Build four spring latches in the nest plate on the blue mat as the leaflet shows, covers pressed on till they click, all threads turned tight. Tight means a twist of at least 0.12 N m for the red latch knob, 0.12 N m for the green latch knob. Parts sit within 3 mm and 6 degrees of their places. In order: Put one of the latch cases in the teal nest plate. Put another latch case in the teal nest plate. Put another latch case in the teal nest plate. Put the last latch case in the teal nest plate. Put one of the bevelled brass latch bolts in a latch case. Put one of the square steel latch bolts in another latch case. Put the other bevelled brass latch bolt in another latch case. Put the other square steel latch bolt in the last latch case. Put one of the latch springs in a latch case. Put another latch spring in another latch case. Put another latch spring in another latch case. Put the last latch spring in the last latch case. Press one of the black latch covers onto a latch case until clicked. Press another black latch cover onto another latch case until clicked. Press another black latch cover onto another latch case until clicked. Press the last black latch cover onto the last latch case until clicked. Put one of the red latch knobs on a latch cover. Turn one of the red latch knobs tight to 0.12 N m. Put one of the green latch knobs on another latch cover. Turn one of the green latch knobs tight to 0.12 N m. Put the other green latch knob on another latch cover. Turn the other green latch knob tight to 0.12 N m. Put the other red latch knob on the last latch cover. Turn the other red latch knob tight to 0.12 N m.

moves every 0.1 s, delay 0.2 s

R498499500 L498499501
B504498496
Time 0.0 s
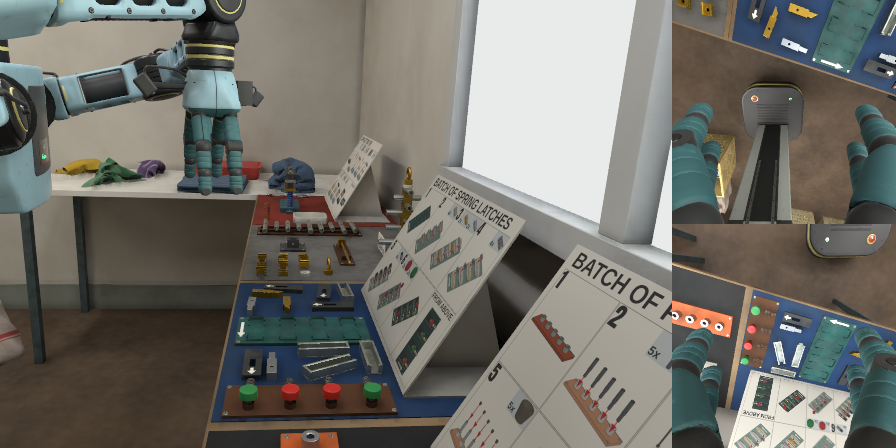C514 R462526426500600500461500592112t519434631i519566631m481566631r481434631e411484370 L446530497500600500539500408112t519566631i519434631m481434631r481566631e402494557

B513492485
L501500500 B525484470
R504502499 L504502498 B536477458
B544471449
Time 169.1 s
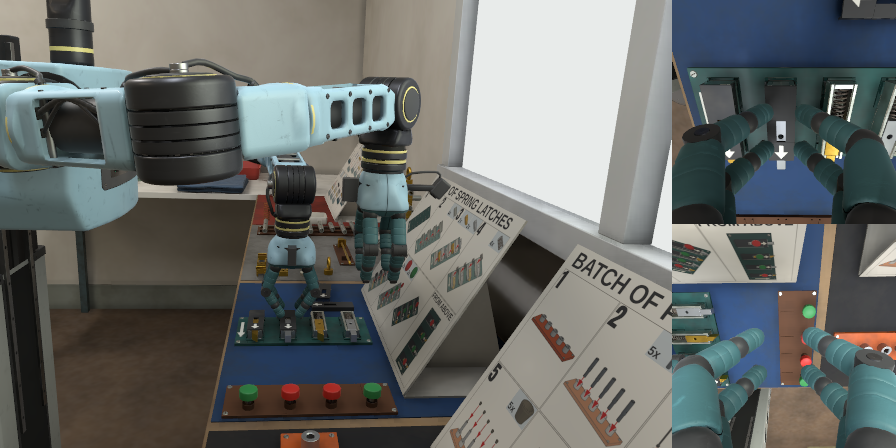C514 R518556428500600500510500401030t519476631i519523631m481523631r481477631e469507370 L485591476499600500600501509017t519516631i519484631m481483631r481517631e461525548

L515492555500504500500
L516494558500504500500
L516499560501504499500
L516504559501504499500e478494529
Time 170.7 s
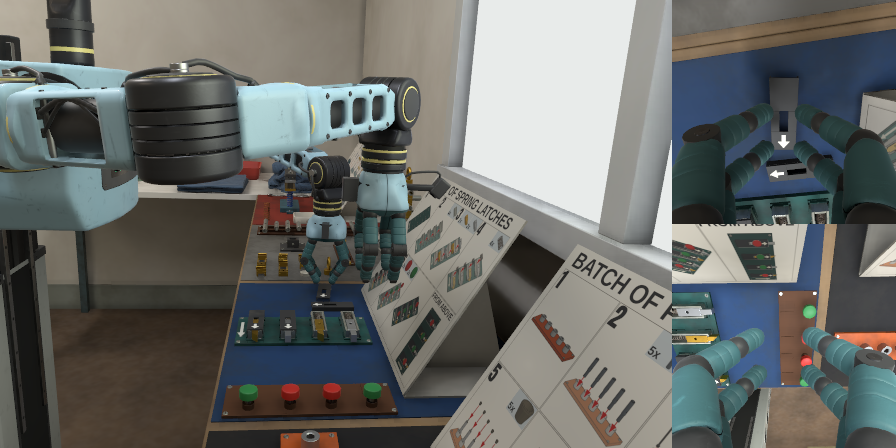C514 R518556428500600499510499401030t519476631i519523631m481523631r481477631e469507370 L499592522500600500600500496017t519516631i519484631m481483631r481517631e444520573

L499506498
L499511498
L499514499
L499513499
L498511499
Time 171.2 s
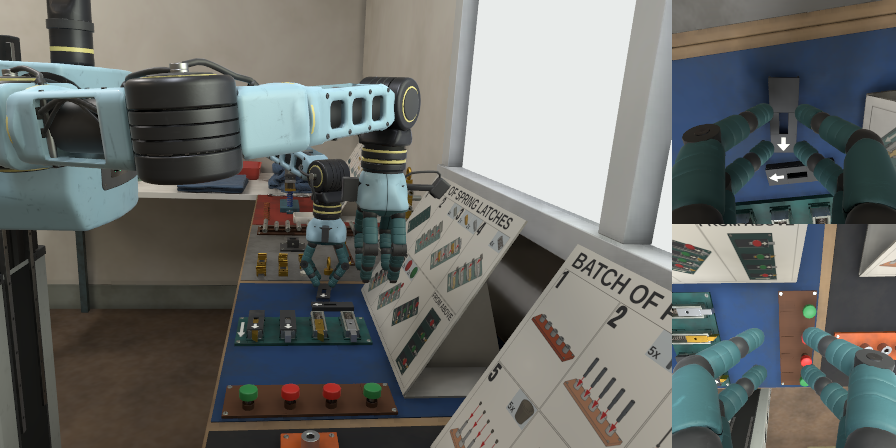C514 R518556428500600499510499401030t519476631i519523631m481523631r481477631e469507370 L499595522500600500600500496017t519516631i519484631m481483631r481517631e444521573

hold
L499503500
hold
hold
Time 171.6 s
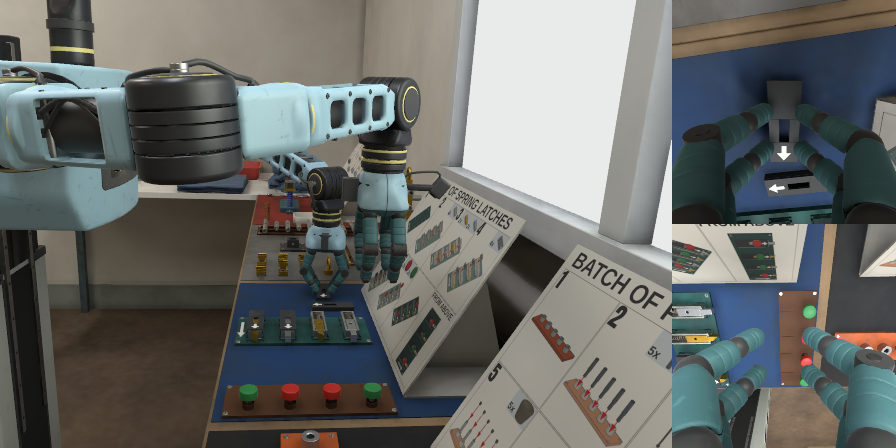C514 R518556428500600499510499401030t519476631i519523631m481523631r481477631e469507370 L499598521500600500600500496017t519516631i519484631m481483631r481517631e445523572

Lt500496500i500505500m500505500r500495500
hold
Lt500496500m500505500
Lt500496500i500506500m500506500r500495500
Lt500501500i500506500m500506500r500499500
Li500503500m500507500
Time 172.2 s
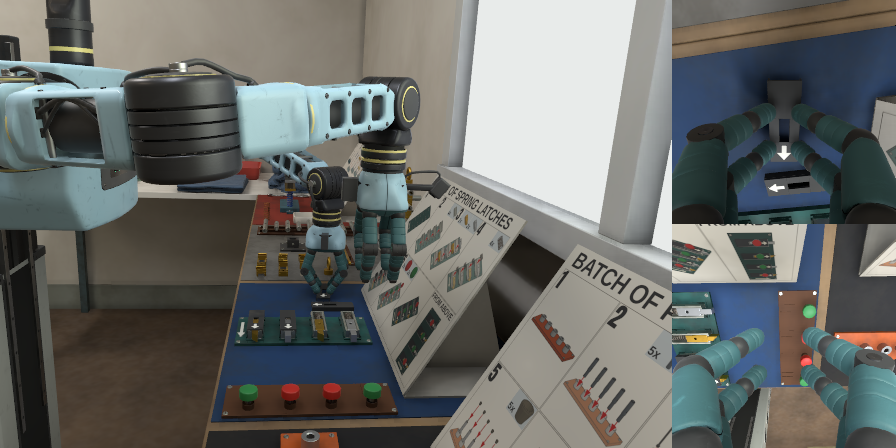C514 R518556428500600499510499401030t519476631i519523631m481523631r481477631e469507370 L499598521500600500600500496012t519514631i519486631m481486632r481514631e445523572

Lt500499499m500503499r500498499
Lt500495499i500507497m500507497r500492497
Lt500491497i500511495m500511494r500487495
Lt500490497i500513494m500513494r500485494
hold
Lt500491497m500514494
hold
L499501500
L499500500
L499495500
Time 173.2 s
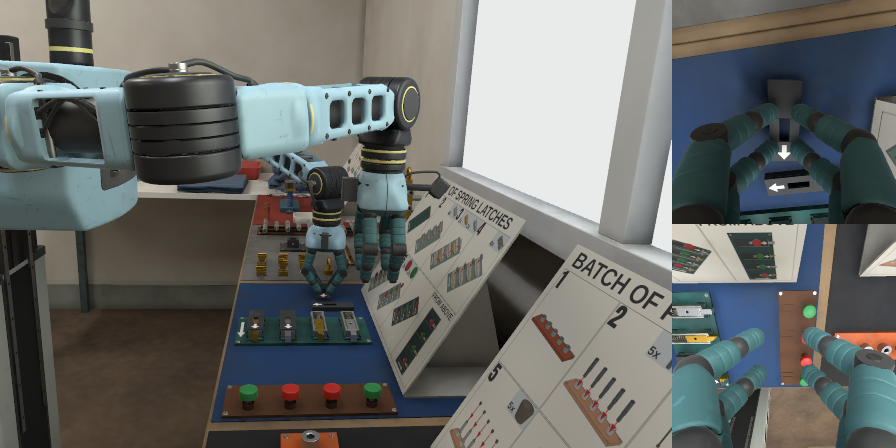C514 R518556428500600499510500401030t519476631i519523631m481523631r481477631e469507370 L499598521500600500600500496010t519513631i519487632m481488632r481513632e445523572

L499489499
L499480495500499500500
L499475488500498500500
L499476474
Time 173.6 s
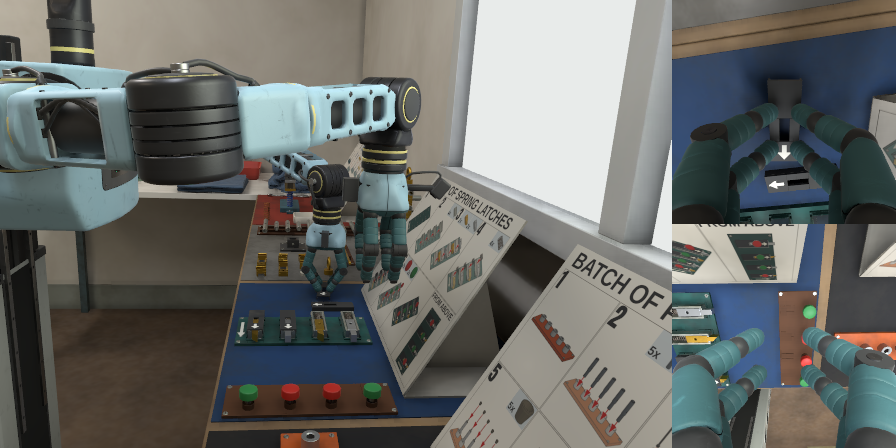C514 R518556428500600499510499401030t519476631i519523631m481523631r481477631e469507370 L499596521500600500600500496010t519513631i519487632m481488632r481513632e445522573

L499480461500497500500
L499485449500496500500
L498488442500496500500
L498494438500496500500
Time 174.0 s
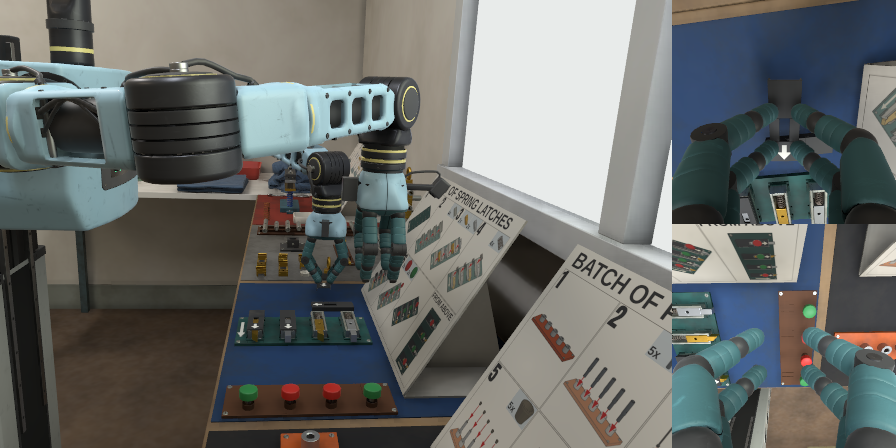C514 R518556428500600499510499401030t519476631i519523631m481523631r481477631e469507370 L499589513500600500600500499010t519513631i519487632m481488632r481513632e447520570

L498499437499496500500
L498504441499495500500
L498506446499495500500
L498506454
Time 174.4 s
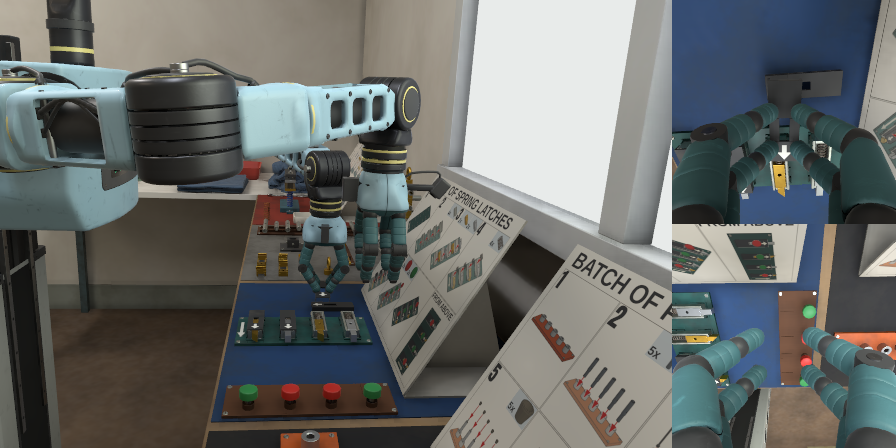C514 R518556428500600499510499401030t519476631i519523631m481523631r481477631e469507370 L498587493500600500600500504010t519513631i519487632m481488632r481513632e456521558

L498506462500496499500e512503468
L498506472e508502476
L499506482499497499500e505502484
L499504490
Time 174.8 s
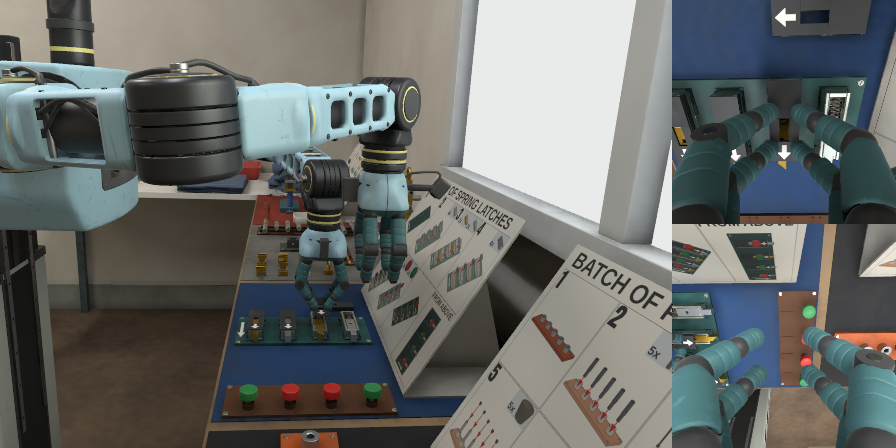C514 R518556428500600499510499401030t519476631i519523631m481523631r481477631e469507370 L498589478500600500600500509010t519513631i519487632m481488632r481513632e462523546

hold
hold
hold
hold
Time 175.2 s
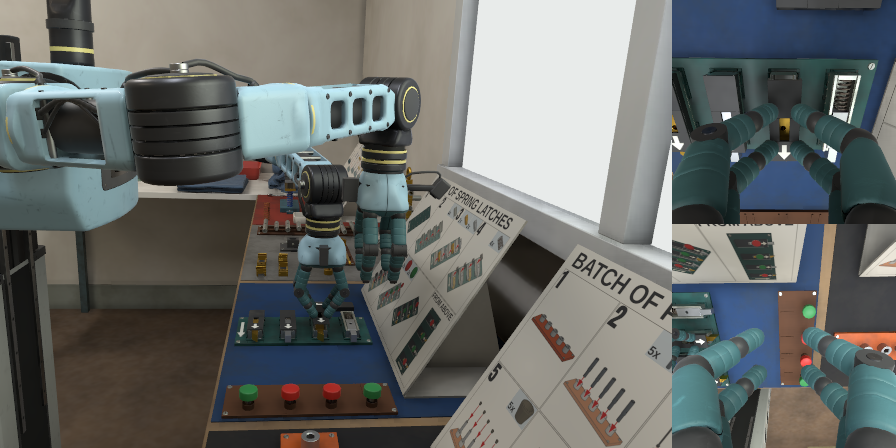C514 R518556428500600499510500401030t519476631i519523631m481523631r481477631e469507370 L498591474500600499599500511010t519513631i519487632m481488632r481513632e463524542

L498502501501501500500
L498504501
L498505501
L499506501
L499506501
L499507500
